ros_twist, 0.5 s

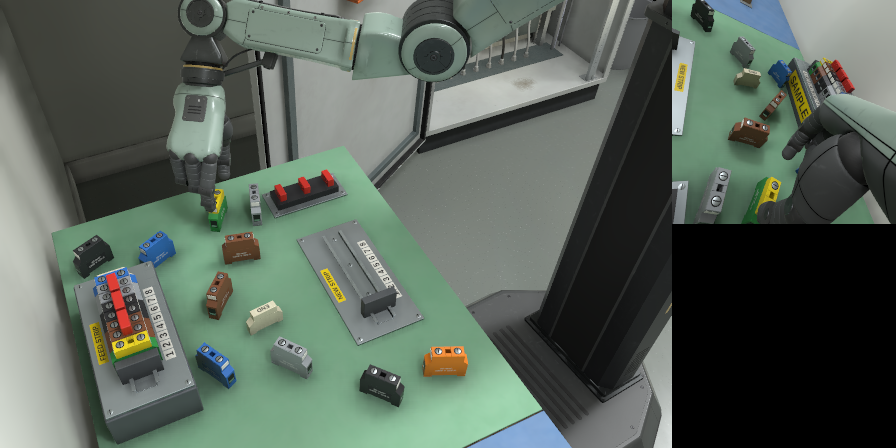R 657 -277 88, -1 1 -100, 62 78 0, 37, tips 20 17 149, 19 95 150, 8 53 90, -14 48 80. Base. Camera 867 487 794, -34 -61 -72, -87 49 0

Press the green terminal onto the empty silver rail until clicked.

twist: {linear: {x: 0.004, y: -0.022, z: -0.013}, angular: {x: 0.01, y: -0.01, z: 0.05}}
gripper: {position: 0.037}
thumb: {thumb_x: 0.000, thumb_y: 0.000, thumb_z: 0.000}
index: {index_x: 0.000, index_y: 0.000, index_z: 0.000}
middle: {middle_x: 0.000, middle_y: 0.000, middle_z: 0.000}
ring: {ring_x: 0.000, ring_y: 0.000, ring_z: 0.000}
cmd_vel: {linear: {x: 0.000, y: 0.000}, angular: {z: 0.000}}
